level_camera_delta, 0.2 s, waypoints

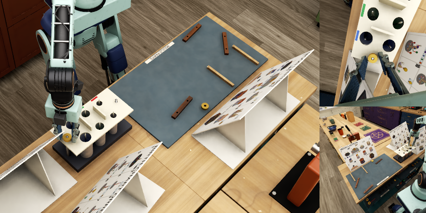R -171 1397 879, 0 100 0, 98 0 -17, 36. Base. Camera 1539, 7 81 58, 100 -9 0

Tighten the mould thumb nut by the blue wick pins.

R500500500500495500500 B500500500
